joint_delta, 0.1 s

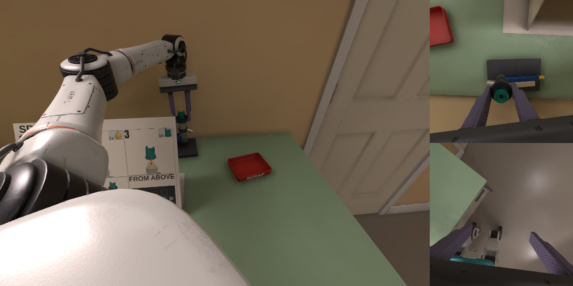R joints 136 35 -106 95 -52 98 -122, 410 -160 340, 0 0 -100, 0 -100 0, 128. L joints 119 76 -119 50 -84 94 -136, 394 691 154, 0 0 -100, -95 32 0, 44. Torso joints 392. Base. Head 55 36. Camera 120 72 517, 46 66 -59, 82 -57 0

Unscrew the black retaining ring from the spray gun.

R500500500500500500499500 L493500513500495503761490 B500500500 E500500
